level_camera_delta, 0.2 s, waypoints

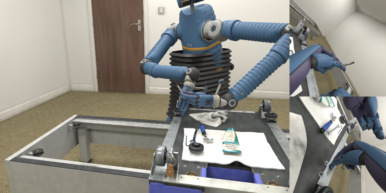R 204 468 1309, -26 96 7, -25 0 -97, 6, tips 17 27 144, 15 61 142, 6 35 81, -8 31 71. L 190 321 1217, -83 -14 54, 54 -1 84, 0, tips 17 -33 144, 14 -53 143, 7 -36 67, -10 -36 57. Camera 517, -1 27 96, 100 2 0

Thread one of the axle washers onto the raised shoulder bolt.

R500500500500500500499t499495498i499500500m500499500r500500500 L501480500510500514500t497481498i504523489m501500499r500500500
